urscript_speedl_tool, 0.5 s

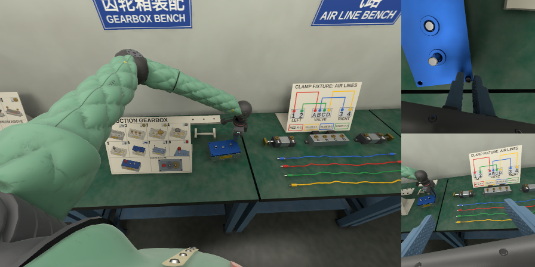R 654 211 107, -17 50 85, 98 -1 20, 110. L 197 693 601, 0 100 0, 19 0 98, 15. Base. Head 16 47. Camera 1583, 0 74 68, 100 0 0

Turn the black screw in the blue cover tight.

speedl(in_tool([0.000, 0.001, 0.000, 0.00, 0.00, 0.00]), a=5) # right
rq_move(0) # right
speedl(in_tool([0.000, 0.000, 0.000, 0.00, 0.00, -0.01]), a=5) # left
rq_move(255) # left
set_base([0.000, 0.000, 0.000])
set_head([0.00, 0.00])
